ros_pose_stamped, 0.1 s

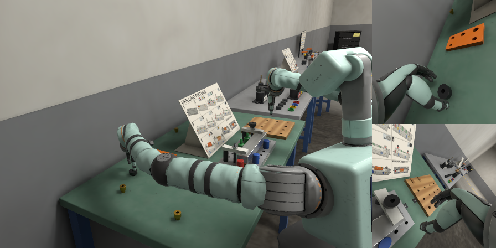R 622 -277 192, 1 0 -100, 71 -71 0, 49, tips 13 8 104, 21 70 105, 6 70 105. L 738 386 47, 0 0 -100, -99 12 0, 58, tips 13 -4 105, 20 -75 105, 6 -75 105. Base. Camera -258 661 589, 83 -45 -34, -49 -87 -4
right_pose: {position: {x: 0.6220, y: -0.2767, z: 0.1922}, orientation: {x: 0.924, y: 0.382, z: 0.003, w: 0.000}}
right_gripper: {position: 0.0488}
right_thumb: {thumb_x: 0.0130, thumb_y: 0.0085, thumb_z: 0.1044}
right_index: {index_x: 0.0205, index_y: 0.0698, index_z: 0.1054}
right_middle: {middle_x: 0.0056, middle_y: 0.0699, middle_z: 0.1051}
left_pose: {position: {x: 0.7377, y: 0.3863, z: 0.0466}, orientation: {x: 0.662, y: -0.750, z: 0.001, w: 0.001}}
left_gripper: {position: 0.0580}
left_thumb: {thumb_x: 0.0130, thumb_y: -0.0042, thumb_z: 0.1046}
left_index: {index_x: 0.0201, index_y: -0.0747, index_z: 0.1052}
left_middle: {middle_x: 0.0058, middle_y: -0.0749, middle_z: 0.1051}
base: {forward: 0.0000, left: 0.0000, turn_left: 0.000}

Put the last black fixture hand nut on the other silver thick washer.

right_pose: {position: {x: 0.6223, y: -0.2765, z: 0.1921}, orientation: {x: 0.924, y: 0.382, z: 0.002, w: 0.000}}
right_gripper: {position: 0.0490}
right_thumb: {thumb_x: 0.0129, thumb_y: 0.0090, thumb_z: 0.1044}
right_index: {index_x: 0.0205, index_y: 0.0699, index_z: 0.1054}
right_middle: {middle_x: 0.0056, middle_y: 0.0700, middle_z: 0.1051}
left_pose: {position: {x: 0.7382, y: 0.3868, z: 0.0465}, orientation: {x: 0.662, y: -0.749, z: 0.001, w: 0.000}}
left_gripper: {position: 0.0582}
left_thumb: {thumb_x: 0.0130, thumb_y: -0.0040, thumb_z: 0.1046}
left_index: {index_x: 0.0201, index_y: -0.0748, index_z: 0.1052}
left_middle: {middle_x: 0.0057, middle_y: -0.0751, middle_z: 0.1052}
